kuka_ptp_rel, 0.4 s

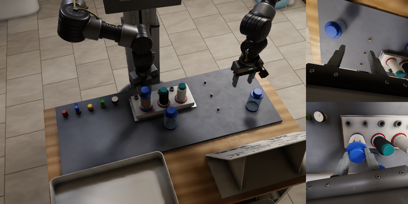R joints 97 7 -110 98 -70 5 162, 486 -57 172, -1 0 -100, -33 94 0, 38. L joints 106 40 -120 94 -70 11 -31, 549 347 209, 0 0 -100, 10 -99 0, 58. Torso joints 861. Base. Camera 1305 -131 1200, -59 8 -81, 16 99 -3

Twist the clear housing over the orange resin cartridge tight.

R: PTP_REL {A1 2.64, A2 -0.97, A3 -4.56, A4 1.36, A5 4.89, A6 1.05, A7 -34.25}
R: GRIP(51.7)
L: PTP_REL {A1 -0.10, A2 0.01, A3 0.01, A4 0.19, A5 0.08, A6 -0.19, A7 0.18}
SET_torso({t1 1.5})
